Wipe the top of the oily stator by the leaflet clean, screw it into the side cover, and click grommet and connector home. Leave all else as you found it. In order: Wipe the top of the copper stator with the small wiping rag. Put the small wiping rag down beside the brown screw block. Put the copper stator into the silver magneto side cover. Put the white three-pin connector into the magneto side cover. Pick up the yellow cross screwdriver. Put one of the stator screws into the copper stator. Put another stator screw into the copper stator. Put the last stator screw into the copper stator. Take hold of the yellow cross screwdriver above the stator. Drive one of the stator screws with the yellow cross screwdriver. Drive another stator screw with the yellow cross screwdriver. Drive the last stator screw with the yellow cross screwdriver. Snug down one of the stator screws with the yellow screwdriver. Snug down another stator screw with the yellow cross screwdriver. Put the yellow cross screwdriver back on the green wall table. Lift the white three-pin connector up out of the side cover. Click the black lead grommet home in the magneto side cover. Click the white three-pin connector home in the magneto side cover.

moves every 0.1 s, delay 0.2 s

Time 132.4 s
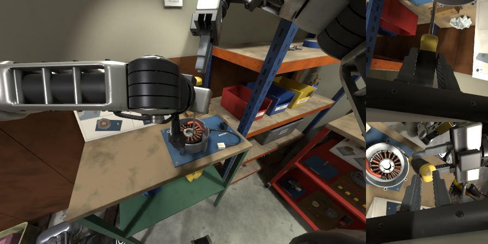C540 R510526332481586453467449420034e570502310 L507547329532554577408500538030e418521287 E486540

R500500500500500500500
hold
hold
hold
R499503502504500497500
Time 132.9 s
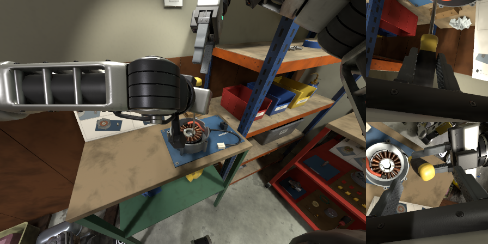C540 R510525332481587454467450420082e569501310 L507548329532555577408500538030e418522287 E486540

R498507504508499494500
R497508505509498494500
R497506504507499495500
R499503503504499497500
R499501501
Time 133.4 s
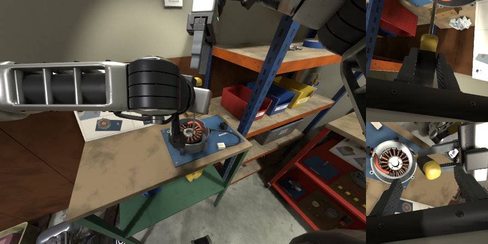C540 R509528334488592462465460415082e568500310 L507548329532555577408500538030e418522287 E486540

hold
hold
R500507497e505499498
R499513495
R498515494
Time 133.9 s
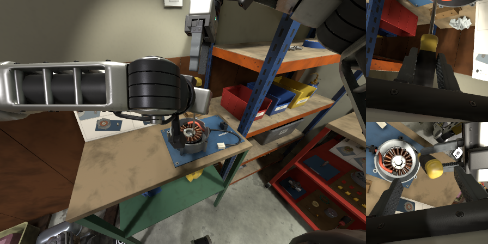C540 R509529334490593464465463414082e567499310 L507548329532555577408500538030e418522287 E486540

R498516494
R499516494
R499515494
R498515494
R498514495
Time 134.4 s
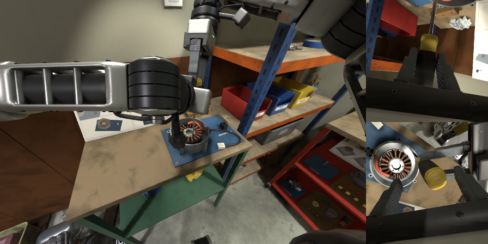C540 R508537331490593464465463414082e571501310 L507548329532555577408500538030e418522287 E486540

R499508497
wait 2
R500500500500500500460
R500500500500500500460
R500500500500500500460
hold
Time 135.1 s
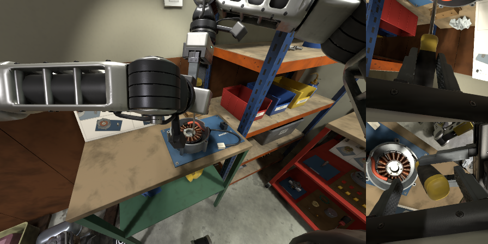C540 R507541329490593464465463414082e573503310 L507548329532555577408500538030e418522287 E486540

R500500500500500500460
R500500500501501499460
R500501501500501499460
R500501500500500500460
R500501501500500500460
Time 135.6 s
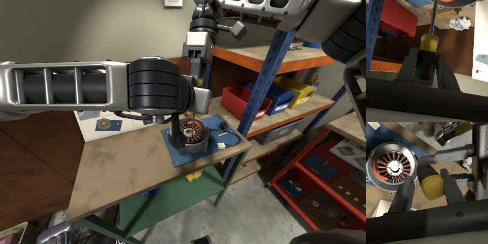C540 R507541329490593465464464414043e573503310 L507548329532555577408500538030e418522287 E486540

hold
R501501501500500500490
R501501501500500500490
R501501501500500500490
hold
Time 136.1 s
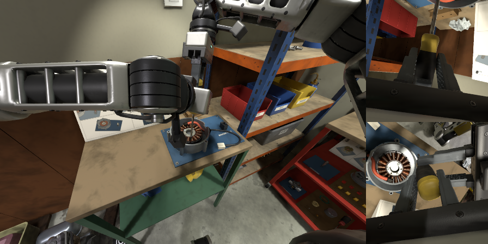C540 R507541329490593465465464414031e572503310 L507548329532556577407500538030e418522287 E486540

R500501501
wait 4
L500498499501500500524
hold
hold
R500500500500500500490
R500500500500500500490 L497496493
R500500500500500500490 L492487481
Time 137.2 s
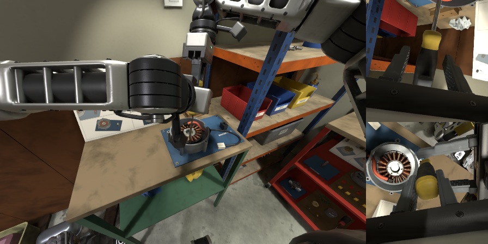C540 R507542329490593465465464414029e572503310 L507548329532555577407500538054e418521287 E486540

L486484473501504505500
L481489472503511514500
L479498478506519524500
R500499500 L479507485507527533500
L479513490508532538500
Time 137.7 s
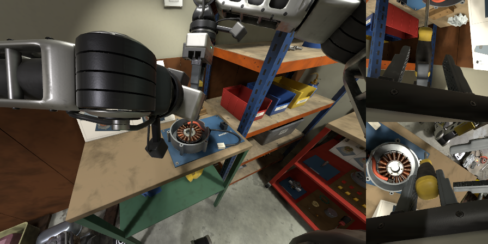C540 R507542329490593465465464414029e572503310 L501542318532557576413486547054e413516283 E486540

L479515492509535538500e478486480
L479517493510536537500e479489480
L479517493510537537500e479492481
L479517492510539536500e481495481
L479516493510540534500e481495480
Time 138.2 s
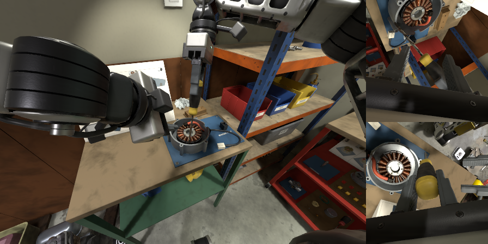C540 R507542329490593465465464414029e573503310 L490550313534567566481436575054e400509273 E486540

L478516493510541533500
L478516493510541532500
L479516492510542531500
L479516492510544530500
L478516492510545528500
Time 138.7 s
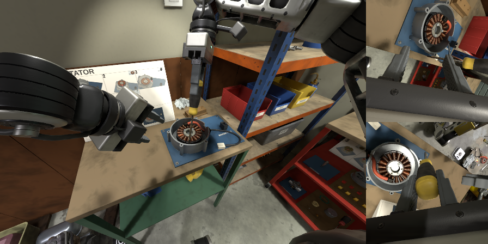C540 R507541329490593465465464414029e573503310 L478558309534577554568440542054e391507263 E486540

L478516493510545526500e488505484
L479516493510546525500e489504485
L479516493510546524500e489506486
L482514493508540519500e491507489
L487510495506529513500
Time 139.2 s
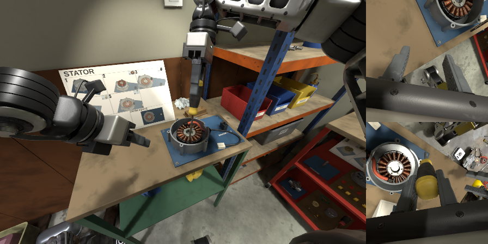C540 R507541329490593465465464414029e572503310 L467567305534585541591482463054e383510255 E486540

L493505498504517508500
L497502499
hold
hold
L500500500500500500500
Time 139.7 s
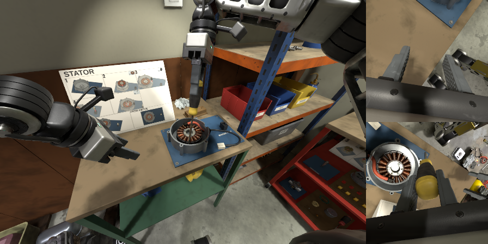C540 R507542329490593465465464414029e572503310 L462571303533588535573500432054e380513251 E486540

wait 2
R500496505503490503500
R501494511506478507500
R502496513509466509500
R502499514510457510500
R501500515511453510500e495503502
R501502516511452509500e495502502
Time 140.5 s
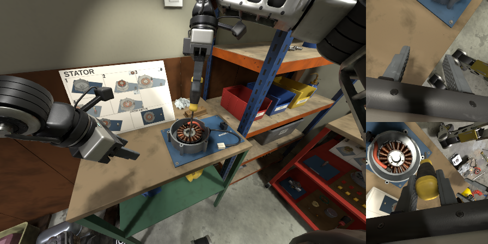C540 R508540333492595470494469405029e571504311 L462571303533588535573500432054e380513251 E486540

R502502517510452508500e496497499
R502503517509451506500e496496499
R502503515509451505500e497500501
R502506512509451504500e501505502
R502509509509450502500e503507502
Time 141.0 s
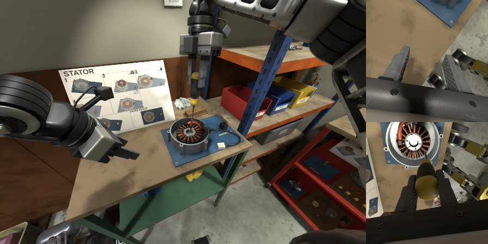C540 R509541341497599484574491433029e568504311 L462570303533588535573500432054e380512251 E486540

R501511506508451501500e503507502
R500511503506457499500e504506501
R500510502505465498500
R500506501503479499500
R500502500
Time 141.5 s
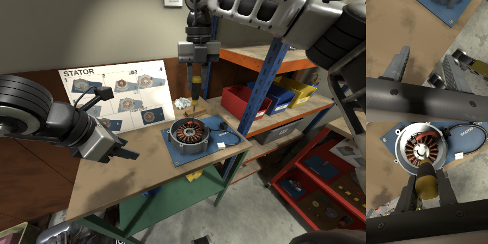C540 R509546346502600498599498513029e569507312 L462570303533588535573500432054e380512251 E486540

hold
hold
R500503500
R499506500
R499509501
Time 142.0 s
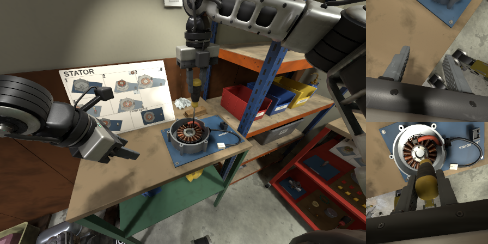C540 R509547346503600502595497531029e570508313 L462571303533588535573500432054e380512251 E486540

R500509500
hold
hold
R500501500
hold
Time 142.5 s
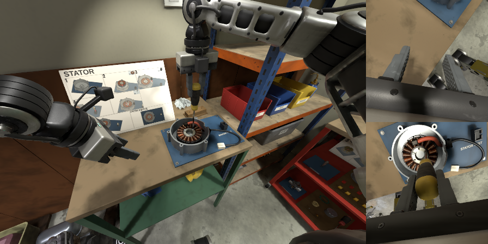C540 R509551346503600502595497531029e571510313 L462570303533588535573500432054e380513251 E486540

R500501500500504500500
R500501500500524500500
R500501500500546500500
R499501500500557500500e498494498
R500501501500560500500
R500501501500560500500
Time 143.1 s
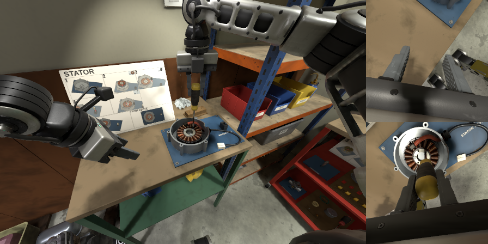C540 R509551346503600500599497487029e570509313 L462571303533588535573500432054e380513251 E486540

R500501500500560501500
R500501500500560500500e502493497
R500501500500559500500
R500501500500559500500
R500501500500560500500
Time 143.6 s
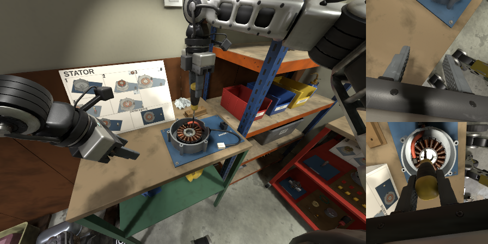C540 R509551346502600497534497406029e570506312 L462570303533588535573500432054e380513251 E486540

R500501500500560500500e502492496
R500501500500559500500
R500501500500559500500
R500501500500560500500
R500501500500560500500e501489494
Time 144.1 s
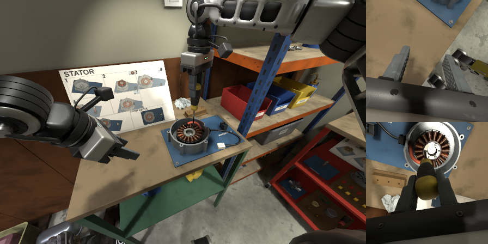C540 R509551346498600497433497426029e571503310 L462571303533588535573500432054e380513251 E486540

R500501500500560500500
R500501500500559500500
R500501500500559500500
R500501500500560500500
R500501500500560500500e495487494
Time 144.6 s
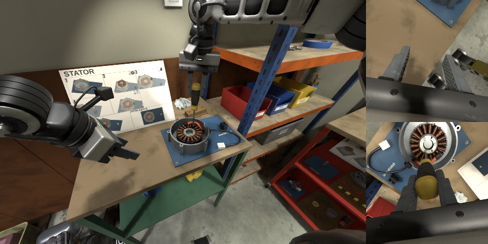C540 R509551346497600501403497526029e572498307 L462570303533588535573500432054e380512251 E486540

R500501500499559500500
R500501500499555500500
R500501500500536500500
hold
hold
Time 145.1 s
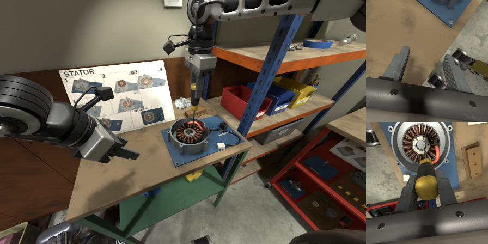C540 R509551346498600503472497596029e570492304 L462570303533588535573500432054e380513251 E486540

hold
R500497500
R500493500500496500500
R500493501500476500500
R500497501500454500500
R500500501500442500500
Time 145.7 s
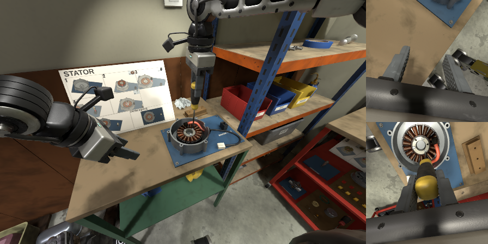C540 R509549346498600503472497596029e570491304 L462570303533588535573500432054e380512251 E486540

R500500501500441500500e503510505
R500499500500441500500
R499499500500440500500
R499500501500440500500
R499501501500441500500
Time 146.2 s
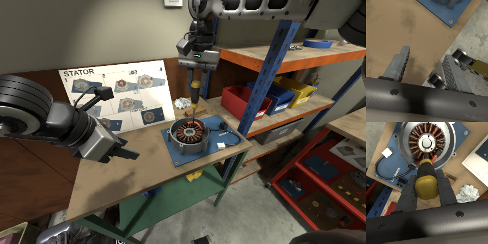C540 R509549346497600500403497524029e571496307 L462570303533588535573500432054e380512251 E486540

R500500500500441500500e499507504
R500500500500440500500
R499499499500440500500
R499500500500441500500
R499500500500441500500
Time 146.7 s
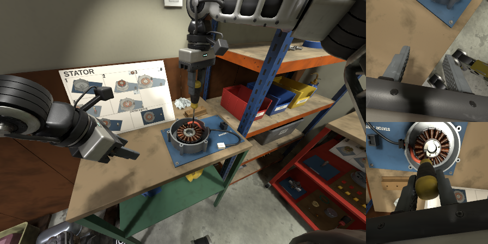C540 R509549347499600497434497425029e571501310 L462570303533588535573500432054e380512251 E486540

R500500500500440500500e497505503
R500500499500440500500
R500500499500440500500
R500500499499441500500
R500499500499441500500e498503502
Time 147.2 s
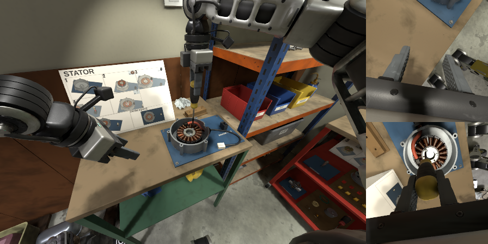C540 R509549346502600498536497407029e569505312 L462570303533588535573500432054e380512251 E486540

R500500499500440500500
R500500499500440500500
R500500500500441500500
R501501500500445500500
R501504500499464500500
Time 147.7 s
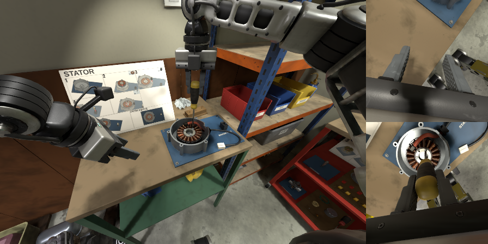C540 R509549346503600500599497489029e569508313 L462570303533588535573500432054e380512251 E486540

R501507500499490500500
R500506501500522500500e501498499
R500503500500546500500e500494498
R500502500500558500500
R500502500500560500500
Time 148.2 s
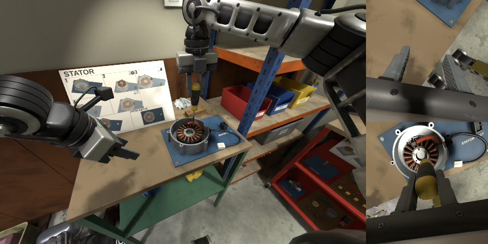C540 R509551346503600500600497508029e570510313 L462571303533588535573500432054e380513251 E486540

R500502500500560500500
R500502500500560500500e502494497
R500502500500560500500
R500502500500560500500
R500502500500560501500
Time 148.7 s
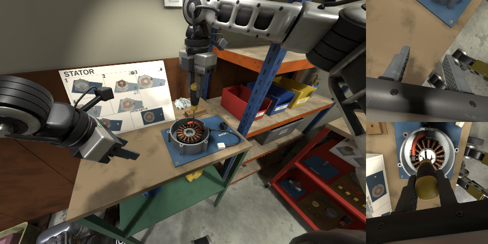C540 R509551346502600498554497416029e570508313 L462571303533588535573500432054e380513251 E486540

R500502500500560501500e504493496
R500502500500560500500
R500502500500560500500
R500502500500560500500
R500502500500560500500e502491495
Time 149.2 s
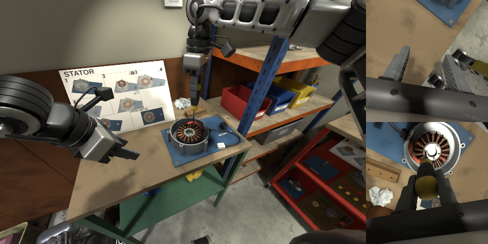C540 R509551346499600498450497413029e571504311 L462571303533588535573500432054e380513251 E486540

R500502500500560500500
R500502500500560500500
R500502500500560500500
R500502500500560500500e497488494
R500502500500560500500
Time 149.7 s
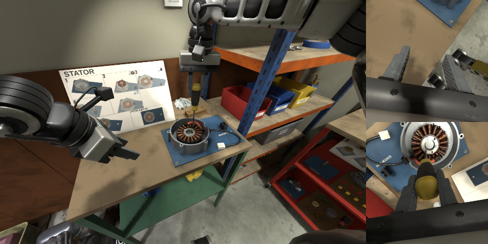C540 R509551346497600500400497504029e572500309 L462571303533588535573500432054e380513251 E486540

R499502500500560500500
R499502500500559500500
R500502500500555500500
R500502500500536500500
hold
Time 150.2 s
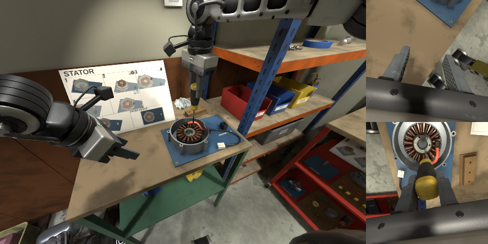C540 R509551346499600503457497590029e570494306 L462570303533588535573500432054e380512251 E486540

hold
hold
R500498501
R500495501500496500500
R500494500500476500500e502500500
R500496500500454500500e504505503
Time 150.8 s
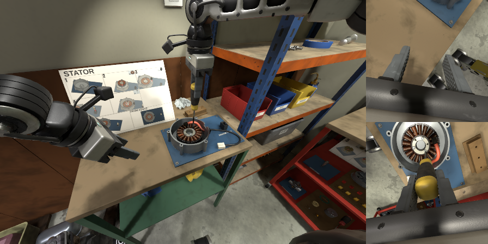C540 R509550346500600503477497597029e569492305 L462570303533588535573500432054e380512251 E486540

R500499500500442500500e505510505
R500501500500441500500
R500500500500441500500
R500500500500440500500
R500500500500440500500
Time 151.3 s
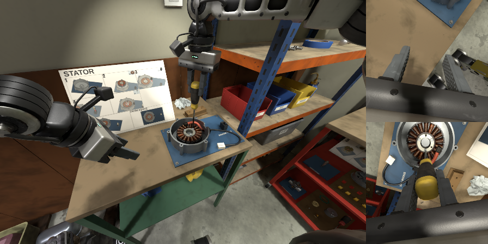C540 R509550346498600501411497545029e571496306 L462570303533588535573500432054e380513251 E486540

R500500500500441500500e500507504
R500499500499441500500
R500499500500440500500
R500500500500440500500
R500500500500441500500
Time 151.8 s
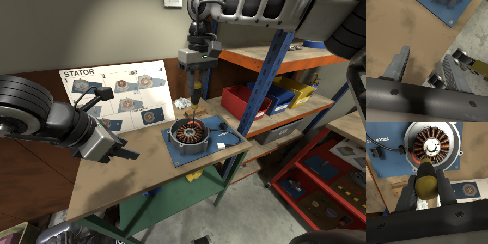C540 R509549346498600498419497441029e572501309 L462571303533588535573500432054e380513251 E486540

R499500500500441500500e497505503
R499500500500440500500
R500500500500440500500
R500500500499440500500
R500500500499440500500
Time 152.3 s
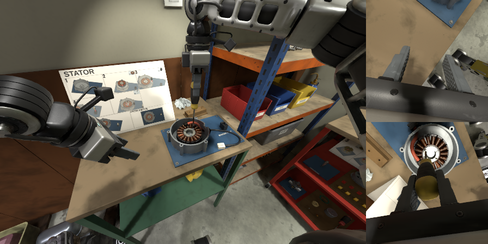C540 R509549346501600498515498401029e570505311 L462571303533588535573500432054e380513251 E486540

R500500500500441500500e499503501
R500500500500441500500
R500499500500440500500
R500500500500440500500
R501501500500445500500
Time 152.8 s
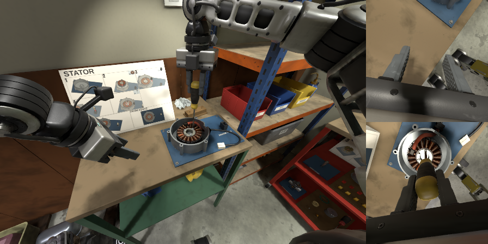C540 R509549346503600499595497467029e570508313 L462570303533588535573500432054e380512251 E486540

R500504499500465500500
R500507500500490500500
R500505500500522500500e500497499
R500502500500546500500e499493498
R500502500500557500500
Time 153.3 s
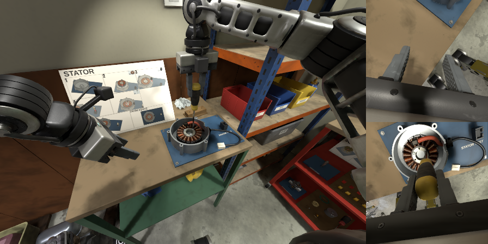C540 R509551346503600501597497526029e570511314 L462570303533588535573500432054e380512251 E486540

R500502500500559500500
R500502500500560500500
R500502500500560500500
R500502501500560500500e500493498
R500502501500560500500
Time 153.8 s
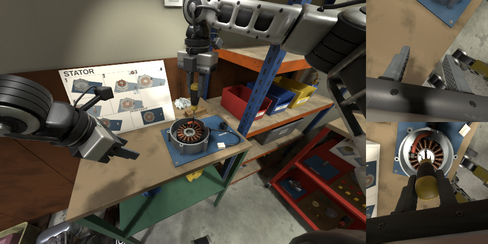C540 R509551346502600499571498430029e570509313 L462570303533588535573500432054e380512251 E486540

R500502500500560500500
R500502500500560500500
R500502500500560500500e503493496
R500502500500560500500
R500502500500560500500
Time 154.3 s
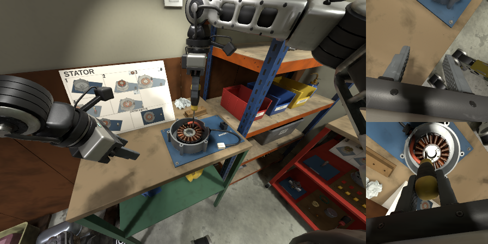C540 R509551346499600497470497405029e571506312 L462571303533588535573500432054e380513251 E486540

R500502500500560500500
R500502500500560500500e502490495
R500502500500559500500
R500502500500559500500
R499502500500560500500
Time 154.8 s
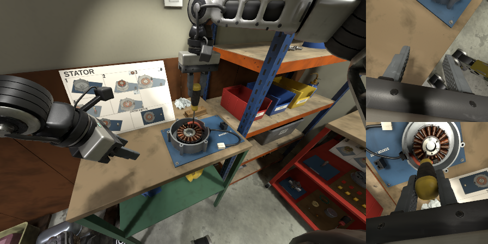C540 R509551346497600499401497483029e572502309 L462571303533588535573500432054e380513251 E486540

R499502500500560500500e497488494
R499502500500559500500
R500502500500559500500
R500502500500556500500
R500502500500536500500
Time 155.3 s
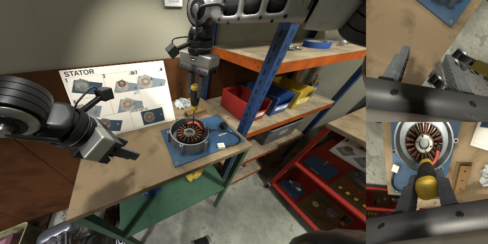C540 R509551346498600502439497579029e571496307 L462571303533588535573500432054e380513251 E486540

hold
R500502501500502500500
hold
R500501500
R500498500
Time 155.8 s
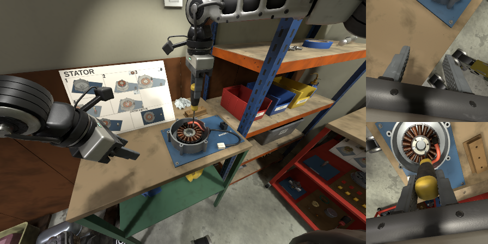C540 R509551346499600502478498598029e570493305 L462571303533588535573500432054e380513251 E486540

R500495500500495500500
R500494500500475500500
R500497500500454500500
R500499501500443500500e504509504
R500500501500441500500
R500500500500440500500
